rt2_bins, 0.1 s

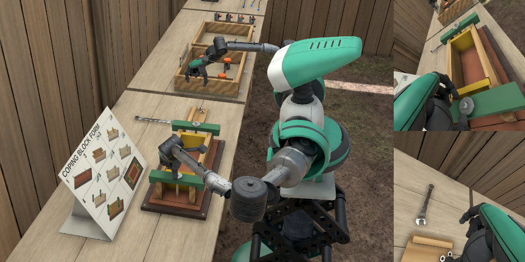R 487 -395 204, -1 0 -100, 95 -30 -1, 45, tips 15 6 123, 15 88 124, 6 43 74, -10 40 66, -22 39 60. L 445 177 140, 0 1 -100, -27 96 1, 20, tips 17 -22 107, 18 -69 108, 6 -44 68, -10 -41 60, -21 -40 55. Base. Camera 156 1352 1148, 15 -81 -56, -98 -20 3

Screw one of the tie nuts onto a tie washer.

0 126 122 114 127 127 98 173 129 130 127 129 126 126 128 128 128 128 128 128 128 128 128 131 138 140 128 128 141 185 128 128 128 128 128 128 128 128 130 128 129 130 128 128 128 128 128 128
